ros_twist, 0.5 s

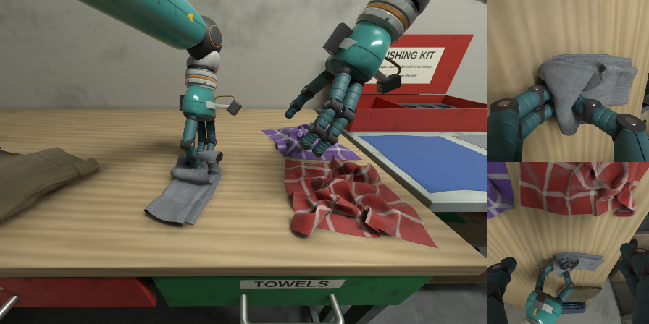R 483 -100 945, 0 50 -86, -100 -1 0, 125, tips 0 -72 145, 12 70 147, -12 70 146. L 509 97 852, -38 9 -92, -90 19 39, 9, tips 0 11 141, 12 -15 144, -12 -15 144. Base. Head 0 33. Camera 197 0 1054, 84 0 -54, 0 -100 0

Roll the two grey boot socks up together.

right_twist: {linear: {x: 0.000, y: 0.000, z: 0.000}, angular: {x: 0.00, y: 0.00, z: 0.00}}
right_gripper: {position: 0.125}
right_thumb: {thumb_x: 0.000, thumb_y: 0.000, thumb_z: 0.000}
right_index: {index_x: 0.000, index_y: 0.000, index_z: 0.000}
right_middle: {middle_x: 0.000, middle_y: 0.000, middle_z: 0.000}
left_twist: {linear: {x: -0.011, y: 0.002, z: -0.005}, angular: {x: 0.01, y: 0.05, z: 0.00}}
left_gripper: {position: 0.012}
left_thumb: {thumb_x: 0.000, thumb_y: 0.020, thumb_z: 0.012}
left_index: {index_x: 0.000, index_y: -0.013, index_z: 0.007}
left_middle: {middle_x: 0.000, middle_y: -0.012, middle_z: 0.007}
cmd_vel: {linear: {x: 0.000, y: 0.000}, angular: {z: 0.000}}
head: {pan: 0.00, tilt: 0.00}
